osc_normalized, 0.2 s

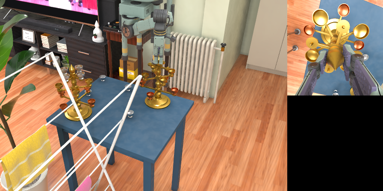R 657 423 289, 0 0 -100, 95 30 0, 30. Base. Camera 2014 1039 1044, -73 -39 -56, -47 88 0

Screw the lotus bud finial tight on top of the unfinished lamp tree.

[0.002, -0.002, 0.000, 0.001, 0.000, -0.668, 0.98, 0.000, 0.000, 0.000]
